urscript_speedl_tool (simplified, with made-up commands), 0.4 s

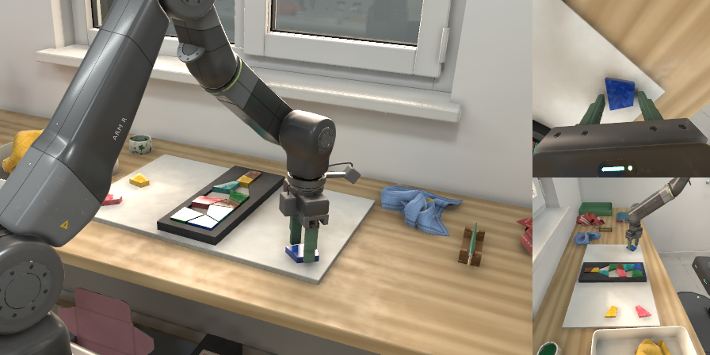R 86 571 969, 0 100 0, 32 0 -95, 58. Base. Camera 605, 1 41 91, 100 -3 0

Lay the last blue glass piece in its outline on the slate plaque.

speedl(in_tool([0.001, 0.000, 0.000, 0.00, -0.01, 0.00]), a=5)
rq_move(210)
set_base([0.000, 0.000, 0.000])
